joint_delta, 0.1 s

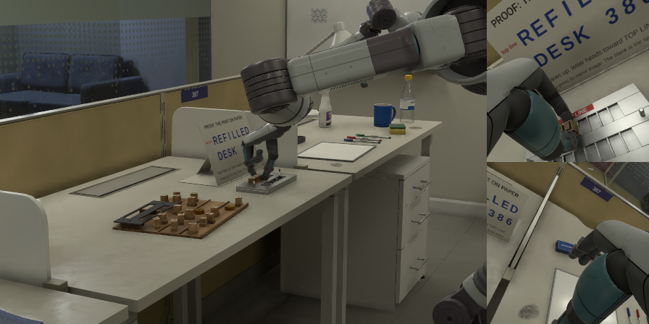R joints 77 55 -34 129 52 -97 51, 647 -249 288, 0 0 -100, 100 0 0, 119, tips 21 -14 152, 30 130 154, 6 130 155. L joints 101 44 -95 112 33 -78 93, 721 135 39, 2 0 -100, -97 -25 -2, 6, tips 21 -39 153, 24 -76 155, 9 -55 79. Torso joints 419. Base. Camera -602 2032 555, 58 -79 -20, -81 -59 0

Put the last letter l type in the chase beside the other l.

Ri500500500 L500500500500500500500502t500503500i499497500m500500500 B500500500
